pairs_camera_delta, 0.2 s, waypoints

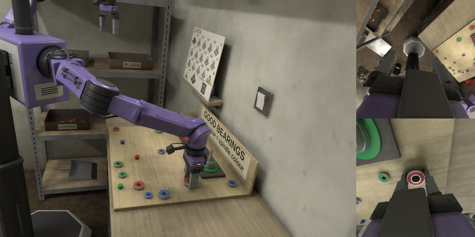R 45 232 961, -10 91 40, 26 42 -87, 45. L -364 -465 1368, -11 91 40, 78 33 -54, 94. Base. Camera 1481, 11 -91 -40

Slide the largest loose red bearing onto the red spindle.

R: position x=+1 y=-6 z=+1 rotation rx=-0.1 ry=-0.1 rz=-0.1 grip=-10 | L: position x=+0 y=+1 z=+0 | base forward=+0 left=+0 turn_left=+0.0
